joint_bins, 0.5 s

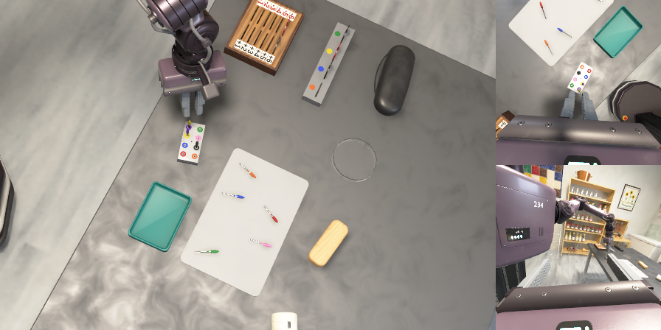R joints 66 60 -62 112 -42 67 -138, 364 -50 279, -49 87 -7, 83 49 27, 110. L joints 40 114 -57 96 -59 22 -107, 343 610 91, 25 -5 -97, -21 -98 0, 13. Torso joints 642. Camera 838 281 1388, -25 27 -93, 45 89 13

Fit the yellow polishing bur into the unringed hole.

128 128 128 128 128 128 128 255 126 121 116 128 143 121 131 30 128
